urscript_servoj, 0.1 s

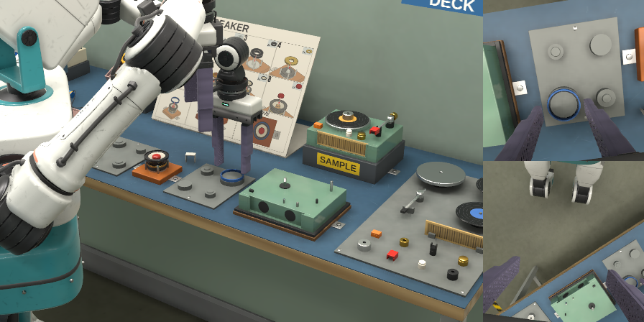R joints 134 2 -96 75 -46 97 -106, 369 49 1120, 0 0 -100, 0 100 0, 128. L joints -57 133 45 94 112 -71 77, 489 309 870, 0 0 -100, -68 74 0, 61. Torso joints 287. Camera 135 -1270 1684, 21 87 -45, 97 -23 0
servoj([2.3393, 0.0322, -1.6680, 1.3136, -0.8091, 1.7011, -1.8470]) # right
rq_move(0) # right
servoj([-0.9949, 2.3300, 0.7918, 1.6398, 1.9540, -1.2331, 1.3521]) # left
rq_move(133) # left
set_torso([0.287])

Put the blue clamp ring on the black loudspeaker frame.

servoj([2.3400, 0.0330, -1.6677, 1.3151, -0.8089, 1.7008, -1.8463]) # right
servoj([-1.0213, 2.3308, 0.7811, 1.6445, 1.9361, -1.1980, 1.3593]) # left
